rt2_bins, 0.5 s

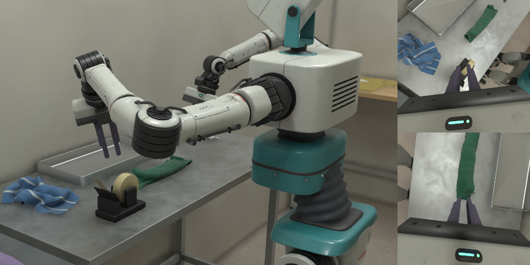R 472 -98 903, 13 31 -94, 99 1 14, 18. L 409 342 991, 14 -40 -91, -66 -72 22, 18. Base. Camera -536 1354 1446, 53 -80 -28, -82 -56 3

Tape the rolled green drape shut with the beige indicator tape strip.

0 132 125 130 138 147 130 220 121 168 137 107 169 175 219 128 128 128
